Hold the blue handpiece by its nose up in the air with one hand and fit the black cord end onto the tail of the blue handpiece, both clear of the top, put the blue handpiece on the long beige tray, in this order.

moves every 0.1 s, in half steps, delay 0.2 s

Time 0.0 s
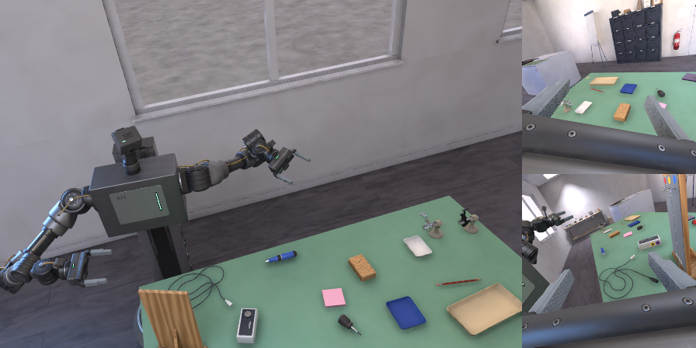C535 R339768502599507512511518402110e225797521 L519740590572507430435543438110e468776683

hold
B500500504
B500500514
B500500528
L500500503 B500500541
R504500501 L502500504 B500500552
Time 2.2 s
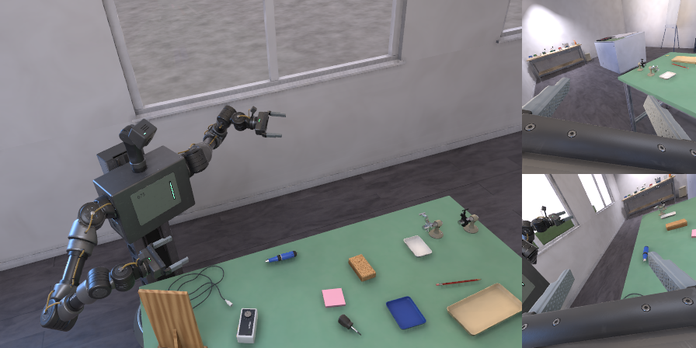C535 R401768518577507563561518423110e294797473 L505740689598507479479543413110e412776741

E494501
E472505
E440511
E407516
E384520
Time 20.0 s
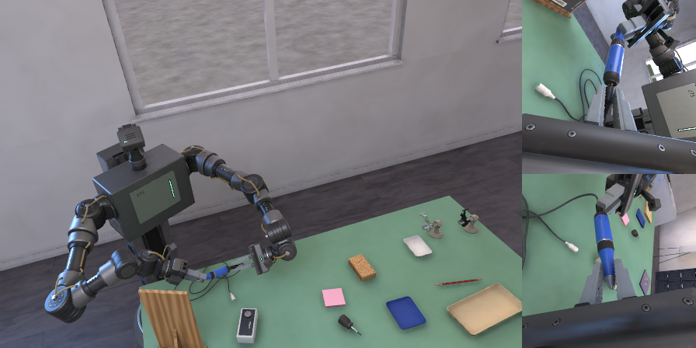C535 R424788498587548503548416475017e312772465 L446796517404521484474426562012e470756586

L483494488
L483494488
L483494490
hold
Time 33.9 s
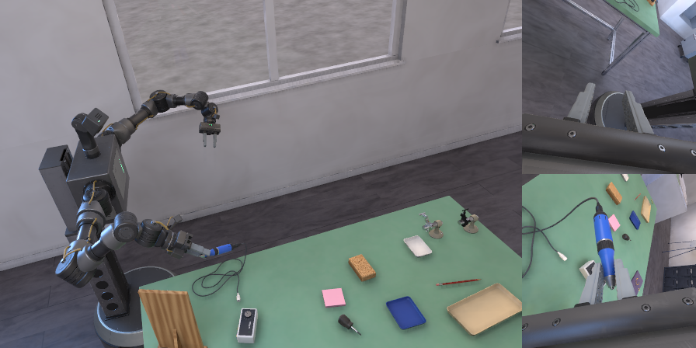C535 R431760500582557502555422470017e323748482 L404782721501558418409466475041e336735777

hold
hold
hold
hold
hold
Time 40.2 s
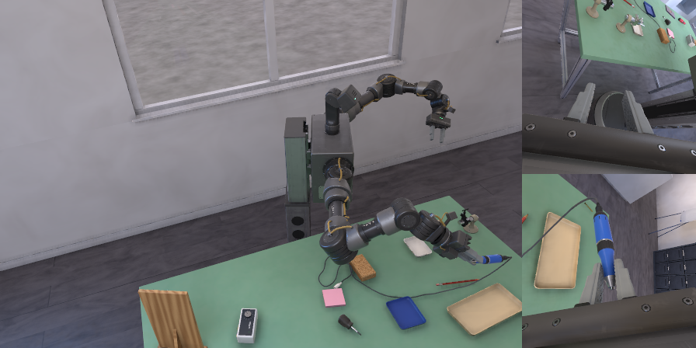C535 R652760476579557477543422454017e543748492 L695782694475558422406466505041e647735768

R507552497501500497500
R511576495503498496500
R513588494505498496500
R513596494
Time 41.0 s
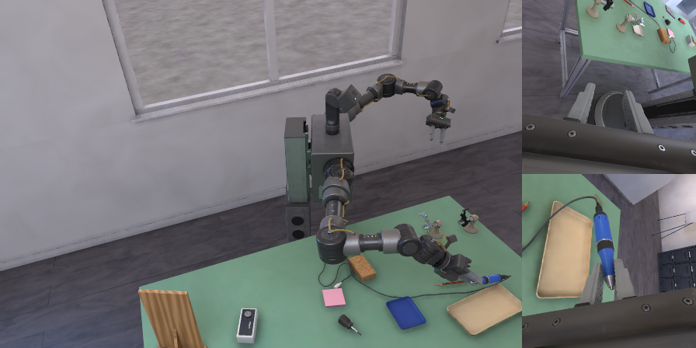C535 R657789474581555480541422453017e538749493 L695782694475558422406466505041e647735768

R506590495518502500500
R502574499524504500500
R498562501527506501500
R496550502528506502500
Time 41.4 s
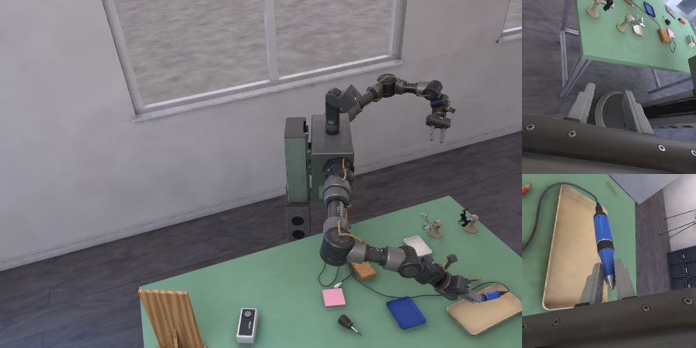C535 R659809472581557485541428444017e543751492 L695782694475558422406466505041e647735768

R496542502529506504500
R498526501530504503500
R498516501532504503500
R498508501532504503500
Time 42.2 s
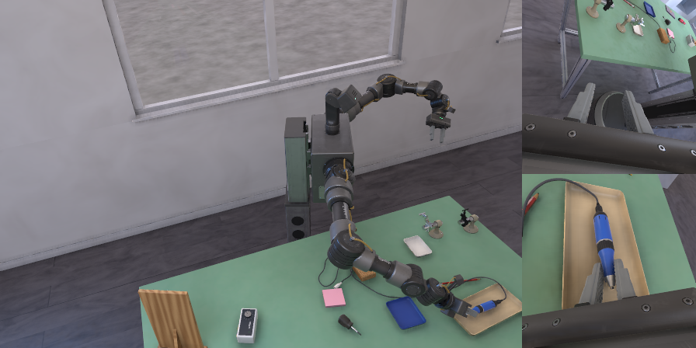C535 R658822473577563507539462416017e550754491 L695782694475558422406466505041e647735768

R498506501532504503500
R498506501530502503500
R499506503528502502500
R500504500523502502500
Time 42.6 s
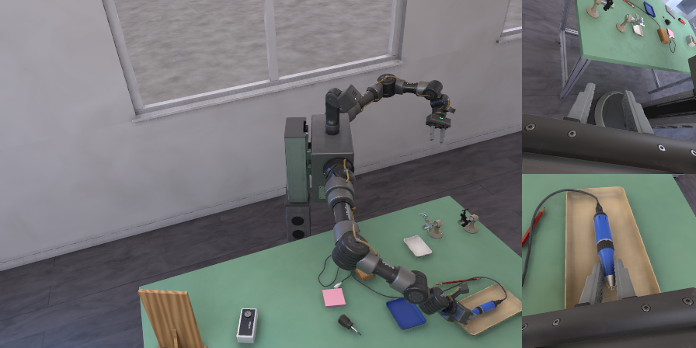C535 R658824473576562521537485409017e554756491 L695782694475558422406466505041e647735768

R500504500516502501523
R500502500509502500500
R498500501
hold
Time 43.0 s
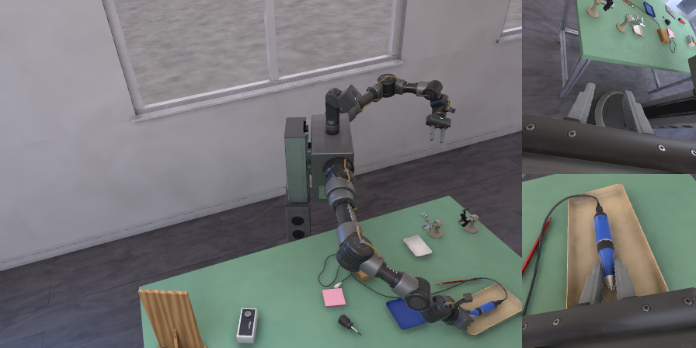C535 R658825473575559529536499407017e557757491 L695782694475558422406466505041e647735768

hold
hold
R500494500
R492472497
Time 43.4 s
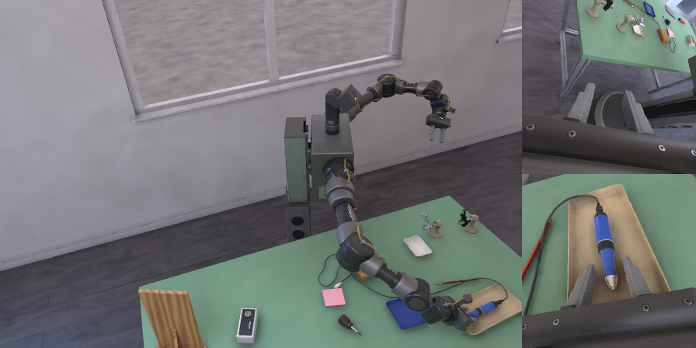C535 R658825473575559529536500407040e557757491 L695782694475558422406466505041e647735768

R481446493
R468422489
R459408484
R452406483e459486506
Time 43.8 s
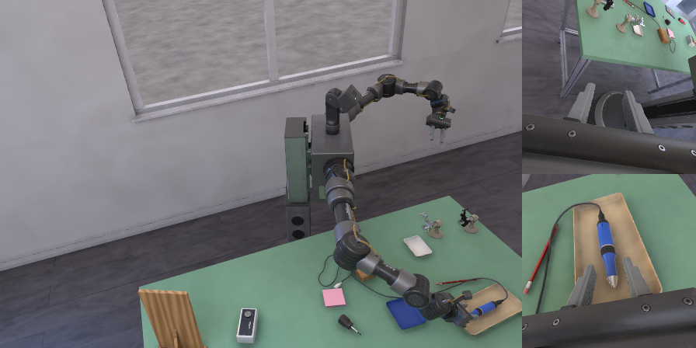C535 R654815471576559529536500407040e551754491 L695782694475558422406466505041e647735768

R452414483
R463432487
R473454490
R487476495
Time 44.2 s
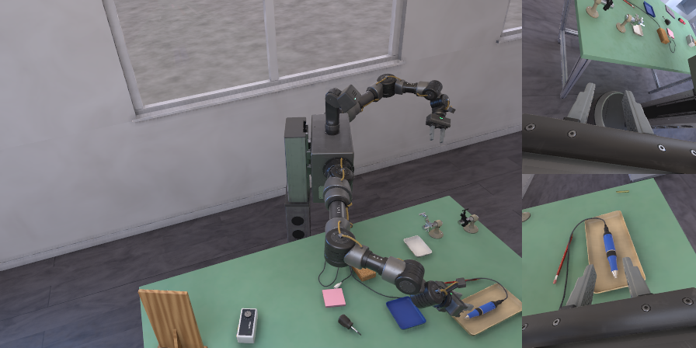C535 R644796468576559529536499407040e543751492 L695782694475558422406466505041e647735768

hold
hold
hold
hold
hold
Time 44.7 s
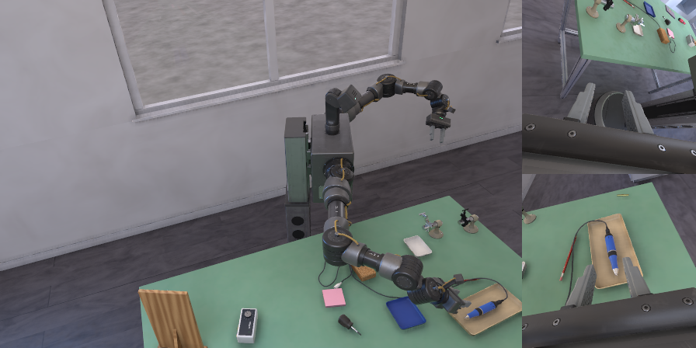C535 R643793467575559529536500407040e542750492 L695782694475558422406466505041e647735768

R500500500
R501500497
hold
hold
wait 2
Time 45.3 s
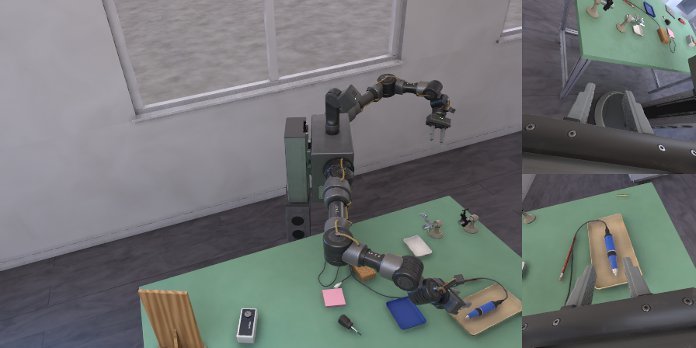C535 R643794467575559529536500407040e543750492 L695782694475558422406466505041e647735768

hold
hold
hold
hold
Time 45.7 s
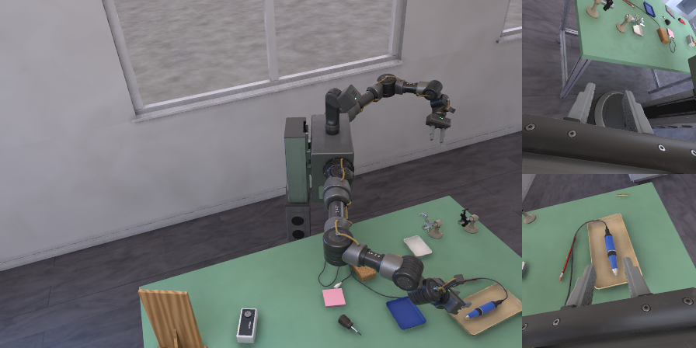C535 R643793467575559529536500407040e543750492 L695782694475558422406466505041e647735768

hold
hold
hold
hold
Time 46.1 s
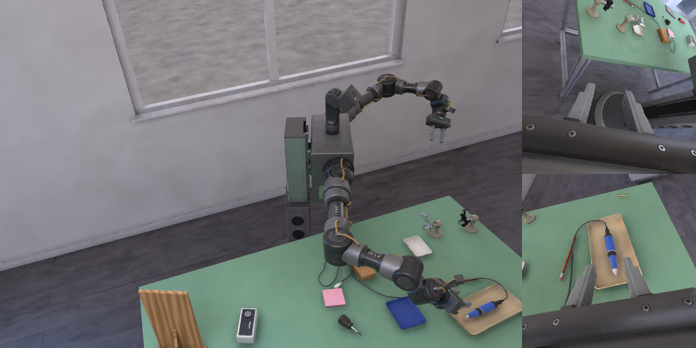C535 R643793467575559529536500407040e543750492 L695782694475558422406466505041e647735768

done
